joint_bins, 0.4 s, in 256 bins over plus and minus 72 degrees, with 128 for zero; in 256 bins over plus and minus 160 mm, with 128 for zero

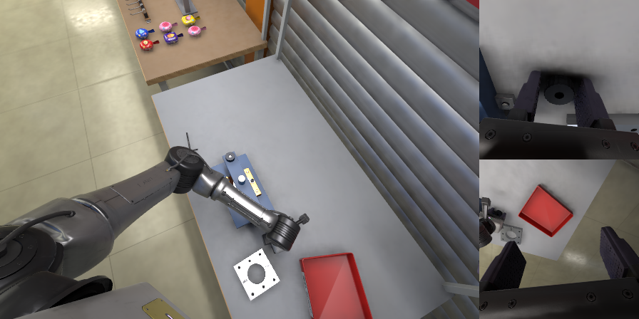R joints 99 73 -88 122 98 -97 49, 411 -358 426, 0 0 -100, 0 -100 0, 94. L joints 45 12 -97 95 44 -81 52, 320 -38 14, 0 0 -100, -62 -78 0, 45. Torso joints 452. Base. Head 33 66. Camera 210 32 798, 34 22 -91, 54 -84 0

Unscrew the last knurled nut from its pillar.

128 128 128 128 128 128 128 255 129 129 129 131 129 125 129 123 128 128 128 128 128 128
